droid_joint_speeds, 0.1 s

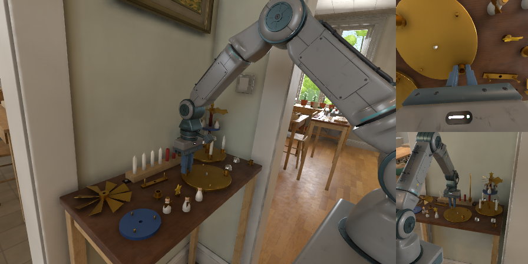R joints -5 43 1 97 -2 40 -2, 597 60 36, 1 0 -100, -17 99 0, 17. Torso joints 537. Base. Camera 103 500 369, 69 -67 -27, -67 -73 9

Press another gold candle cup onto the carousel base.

[0.00, -0.02, 0.00, 0.00, 0.00, 0.02, 0.00, 1.00, -0.002, 0.000, 0.000, 0.00]
